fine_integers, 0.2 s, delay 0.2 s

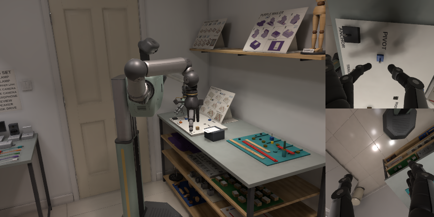R 378 -347 351, 0 -1 -100, 0 100 -1, 126, tips 0 -75 145, 23 74 147, 0 74 147, -23 74 147. L 215 715 88, -2 -1 -100, 85 52 -2, 37, tips 0 28 145, 23 -103 128, 0 -27 146, -23 -102 130. Base. Camera 506 -1631 800, -21 94 -27, 98 20 -5
37794,-34651,35093,12,-31413,104,12610,0,-7531,14509,2303,7363,14674,0,7363,14674,-2303,7363,14674,21518,71526,8827,-15280,-27240,283,3725,0,2825,14490,2303,-10332,12849,0,-2670,14620,-2303,-10182,12969,0,0,0

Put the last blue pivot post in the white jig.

37831,-34616,35082,11,-31414,107,12610,0,-7528,14510,2303,7360,14675,0,7360,14675,-2303,7360,14675,21572,71539,9109,-15283,-27231,317,3752,0,2825,14487,2303,-10272,12931,0,-2684,14614,-2303,-10204,12951,-9,4,2
